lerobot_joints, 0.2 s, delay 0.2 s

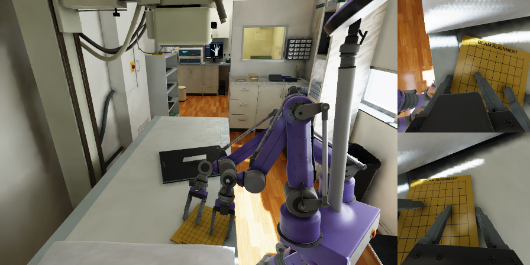R joints -51 51 123 34 69 119, 282 458 20, -28 61 -75, 95 27 -13, 59. L joints 36 3 152 -16 79 99, 142 413 19, -13 33 -93, 75 65 12, 59. Torso joints 285. Camera -346 917 775, 71 -58 -39, -63 -77 -1
{"right_j1.pos": -51.0, "right_j2.pos": 50.9, "right_j3.pos": 123.1, "right_j4.pos": 33.6, "right_j5.pos": 68.8, "right_j6.pos": 118.8, "right_grip.pos": 74, "left_j1.pos": 35.8, "left_j2.pos": 3.4, "left_j3.pos": 151.8, "left_j4.pos": -16.0, "left_j5.pos": 79.1, "left_j6.pos": 99.0, "left_grip.pos": 74, "t1.pos": 285.4}

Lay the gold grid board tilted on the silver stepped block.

{"right_j1.pos": -51.4, "right_j2.pos": 48.7, "right_j3.pos": 121.8, "right_j4.pos": 34.1, "right_j5.pos": 69.9, "right_j6.pos": 119.1, "right_grip.pos": 70, "left_j1.pos": 36.1, "left_j2.pos": -0.8, "left_j3.pos": 146.3, "left_j4.pos": -15.6, "left_j5.pos": 77.5, "left_j6.pos": 99.0, "left_grip.pos": 70, "t1.pos": 285.4}
